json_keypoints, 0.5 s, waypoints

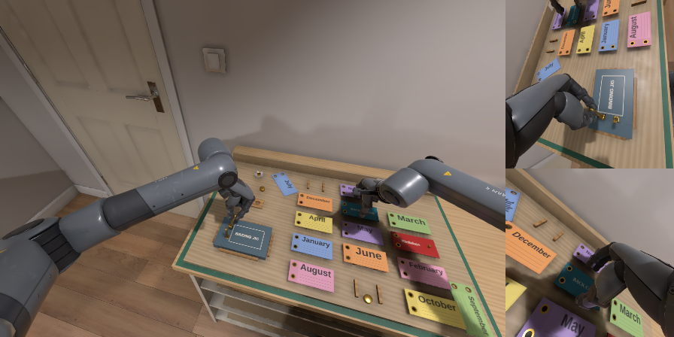R 577 -342 58, 0 0 -100, 97 -23 0, 64, tips 17 7 124, 27 87 125, 6 87 125, -13 40 67. L 506 68 80, -23 30 -93, -39 84 37, 0, tips 16 -37 123, 24 -54 125, 6 -45 63, -14 -43 56. Base. Camera 133 2 623, 73 2 -68, 3 -100 0
{"right": {"points": [577.1, -342.6, 178.3, 536.0, -332.5, 58.5, 617.4, -351.9, 58.1], "thumb": [16.9, 6.9, 123.9], "index": [27.2, 87.0, 124.9], "middle": [5.6, 87.2, 124.6], "ring": [-13.1, 40.0, 66.9]}, "left": {"points": [533.2, 32.1, 191.0, 502.0, 76.4, 83.5, 509.9, 59.6, 76.2], "thumb": [16.3, -36.9, 122.9], "index": [24.1, -53.6, 124.9], "middle": [5.6, -45.1, 63.5], "ring": [-13.6, -43.3, 56.1]}, "base": [0.0, 0.0, 0.000]}

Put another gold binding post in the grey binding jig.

{"right": {"points": [577.1, -342.6, 178.3, 535.9, -332.5, 58.5, 617.5, -352.0, 58.2], "thumb": [17.1, 7.0, 123.9], "index": [27.1, 87.3, 124.8], "middle": [5.6, 87.8, 124.6], "ring": [-13.1, 40.0, 67.0]}, "left": {"points": [534.8, 33.2, 188.7, 502.3, 77.6, 81.6, 511.6, 61.3, 73.9], "thumb": [19.5, -46.1, 119.9], "index": [23.1, -44.1, 121.2], "middle": [5.6, -45.2, 63.5], "ring": [-13.4, -43.4, 56.1]}}
